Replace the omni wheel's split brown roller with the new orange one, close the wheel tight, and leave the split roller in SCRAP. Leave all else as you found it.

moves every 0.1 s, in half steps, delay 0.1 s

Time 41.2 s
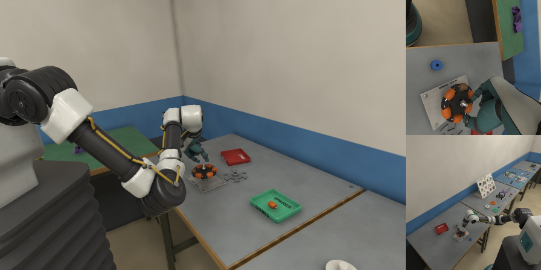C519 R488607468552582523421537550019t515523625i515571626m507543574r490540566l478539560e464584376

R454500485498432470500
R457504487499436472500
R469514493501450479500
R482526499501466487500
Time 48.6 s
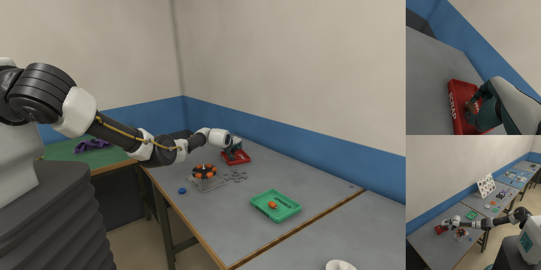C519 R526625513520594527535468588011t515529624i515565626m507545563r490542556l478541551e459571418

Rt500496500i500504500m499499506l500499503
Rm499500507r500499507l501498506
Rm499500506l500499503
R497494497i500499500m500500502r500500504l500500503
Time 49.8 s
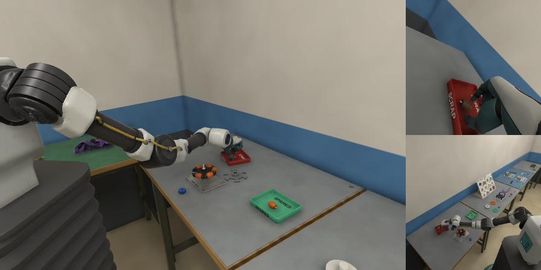C519 R526625512520594527535468588017t515525624i515570626m506544574r490540566l479539559e459572417

hold
R496486499
R496470499t500499500
R498452490498502496500t500497500i500503500
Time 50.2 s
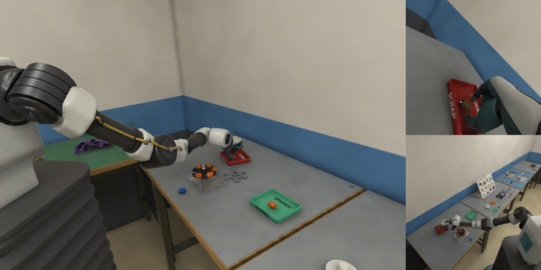C519 R526624512520594527535468588017t515525624i515569626m506544574r490540566l479539560e459572417

R501442476497504492500
R505448450492506482500
R511462420485510469500
R515474399483512460500
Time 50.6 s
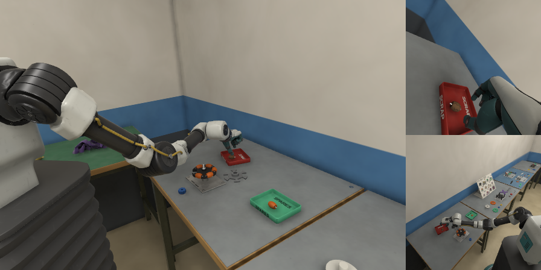C519 R527615508527593524535468588021t515522624i515572626m506544574r490540566l479539560e459577410

R516478392484510455500
R519480389487506452500
R519482389488500454500
R519484389491498459500
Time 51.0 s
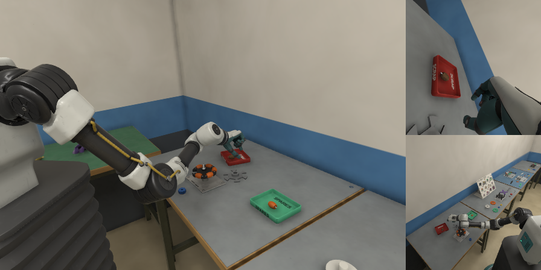C519 R532610486555583511531467589022t515522624i515572626m506544574r490540566l479539560e460585389

R520486390492500468500
R522494394491514486500
R525504397489536509500
R527512400485552527500
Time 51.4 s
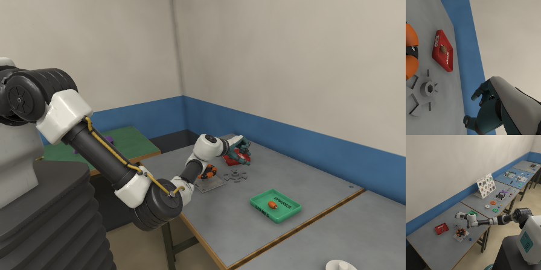C519 R537608460571570502530468590022t515522624i515572626m506544574r490540566l479539560e468581362

R529518401483558536500
R530518397480562539500
R532520396479560540500
R532520398477556539500
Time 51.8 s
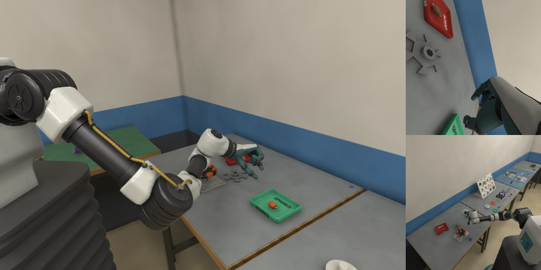C519 R542611441550582473564486575022t515522624i515572626m506544574r490540566l479539560e473576360

R530522403476552538500
R521522427480540528500
R511520459486524517500
R501514484
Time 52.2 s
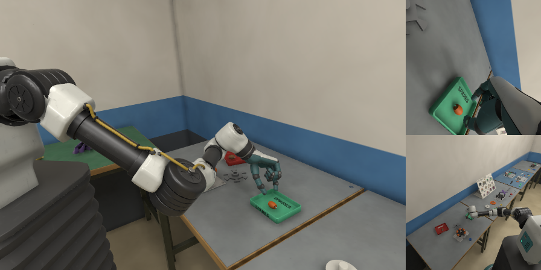C519 R547616421515584449586514548022t515522624i515572626m506544574r490540566l479539560e480569362

hold
R497498500500500500500
hold
hold
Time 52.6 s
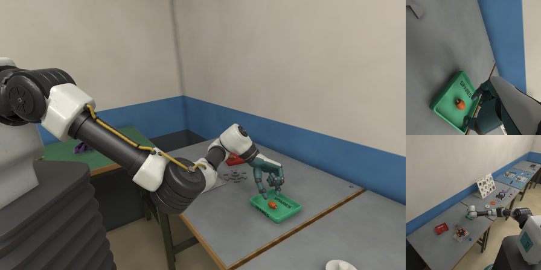C519 R547618419510584446588518544022t515522624i515572626m506544574r490540566l479539560e480570364

hold
hold
R500498503
hold
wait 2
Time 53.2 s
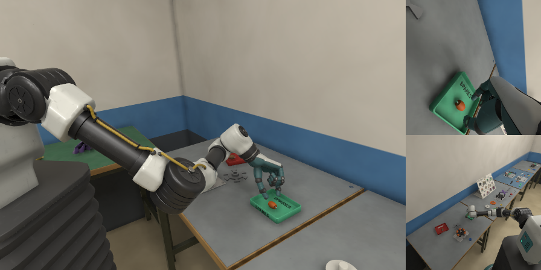C519 R547619419510584446588518544022t515522624i515572626m506544574r490540566l479539560e480570364

R499502499
R497510497500498500500
R497518497500496500500
R496524496499494499500
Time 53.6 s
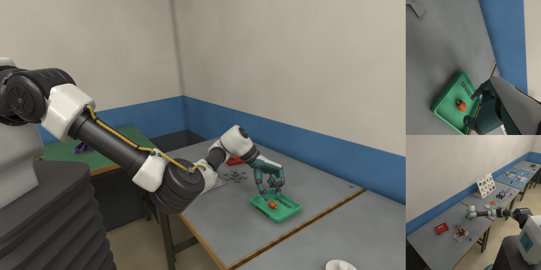C519 R547620419511584446587518545022t515522624i515572626m506544574r490540566l479539560e479571364

R497526497
R497524497501496499500
R497516500
R497508500
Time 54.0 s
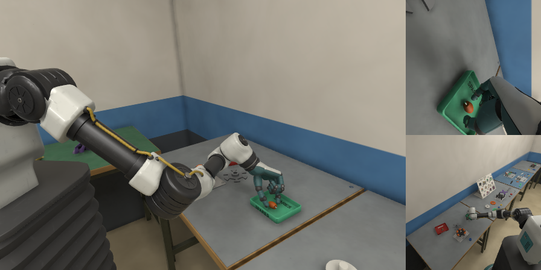C519 R547626418513584447586517548022t515522624i515572626m506544574r490540566l479539560e477573364

hold
hold
Ri500501500
Rt500506500i500494500
hold
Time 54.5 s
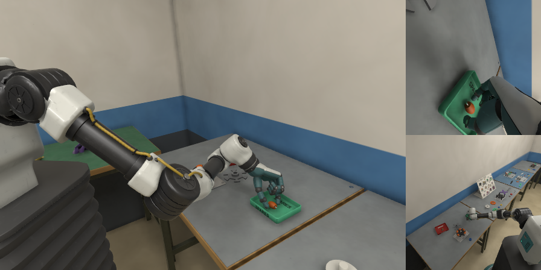C519 R547627418514584447586517548021t515522624i515572626m506544574r490540566l479539560e476574364

Ri500494500
Rt500505500i501493500
Rt500504500i501493500
Rt500504500i501493500
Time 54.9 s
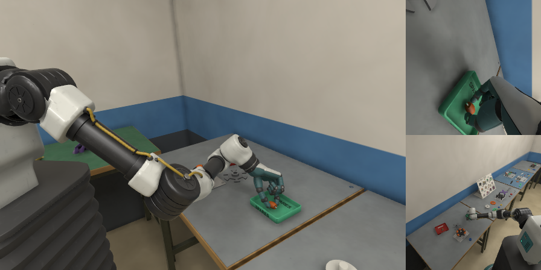C519 R547627418513584447586517548011t515529624i515565626m506544574r490540566l479539560e476574364

Rt501500500i500497500
Rt501505499i501493498l500500499
Rt501510497i502489496m500500497r500500497l501500497
Rt501514496i502486495
